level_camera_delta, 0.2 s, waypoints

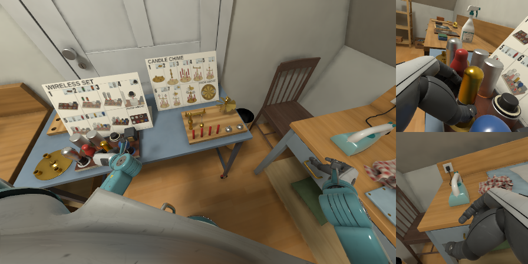R 442 448 212, 3 55 84, 100 0 -3, 25, tips 15 19 124, 15 75 126, 6 44 74. L -409 551 309, -32 59 74, 93 8 35, 25, tips 16 -27 124, 21 -67 125, 5 -67 125. Base. Camera 626, 0 80 60, 100 0 0

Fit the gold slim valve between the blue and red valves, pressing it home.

R500500500500500500501t500500500i500500500m500500500 L500506500500500500485t502480494i499514496m500508498 B500500500
